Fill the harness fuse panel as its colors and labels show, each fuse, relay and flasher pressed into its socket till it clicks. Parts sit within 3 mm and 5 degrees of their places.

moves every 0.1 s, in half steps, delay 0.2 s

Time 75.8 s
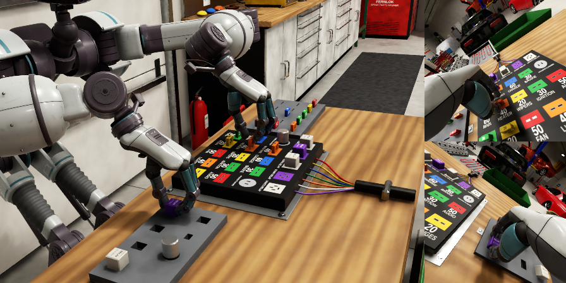C523 R473619458502600499589498455023t521537653i534580655m509580654e337575441 L518609525505600497410506543017t521461653i534423654m509422654e522565651

L526496488
L522508489
L512520493
L506534498
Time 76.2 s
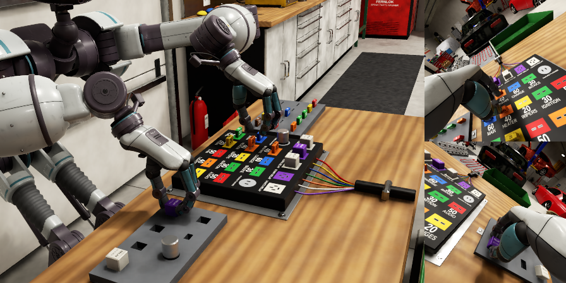C523 R473619458502600499589498455023t521537653i534580655m509580654e337576441 L522606523505600497410506543019t521462653i534422655m509422654e521562650

L503544500
L501542502e501516502
L503538500e501512502
L504522499t501505502e500502500
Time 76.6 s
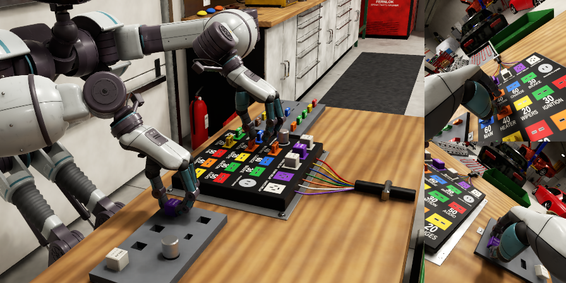C523 R473619458502600499589498455023t521537653i534580655m509580654e337576441 L523610523505600497410506543016t521458652i534422655m509422654e522565650

L504508499t501506502
L504504499t501508502
Lt501507502
hold
